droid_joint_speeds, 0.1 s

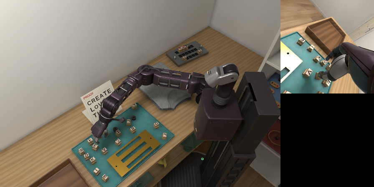R joints 91 17 -87 76 84 -57 11, 585 66 147, -1 -1 -100, 65 76 -1, 22, tips 13 16 105, 13 63 105, 5 37 62, -8 34 55, -18 32 50. Torso joints 592. Base. Camera 384 696 1246, 1 -65 -76, -100 -3 1

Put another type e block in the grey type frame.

[-0.22, -0.71, -0.05, -0.57, -0.18, 0.13, 0.01, 0.73, 0.000, 0.000, 0.000, 0.000, 0.000, 0.000, 0.000, 0.000, 0.000, 0.000, 0.000, 0.000, 0.000, 0.000, 0.000, 0.001, 0.000, 0.000, 0.00]
